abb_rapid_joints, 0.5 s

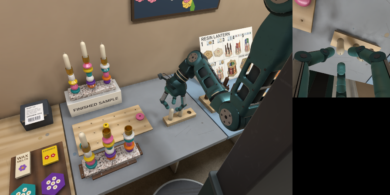R joints -14 -7 111 40 -99 101, 316 130 116, 0 -1 -100, 19 -98 1, 32, tips 0 -24 152, 21 12 152, -21 12 152. Torso joints 827. Base. Camera -283 315 730, 73 -7 -68, -7 -100 3
MoveAbsJ [-14.0,-6.8,110.6,40.1,-98.5,101.3], vmax, fine, tool0;
g_MoveTo 32.1;
Set_thumb [0.0,-24.2,151.9];
Set_index [21.2,12.2,152.3];
Set_middle [-21.1,12.2,152.1];
Set_torso [827.4];
Set_base [0.0,0.0,0.0];

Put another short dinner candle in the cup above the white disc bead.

MoveAbsJ [-14.5,-6.8,102.7,39.6,-92.2,96.5], vmax, fine, tool0;
g_MoveTo 32.4;
Set_thumb [0.0,-24.3,151.9];
Set_index [21.1,12.3,151.9];
Set_middle [-21.6,12.4,151.7];
Set_base [0.0,-0.1,0.0];
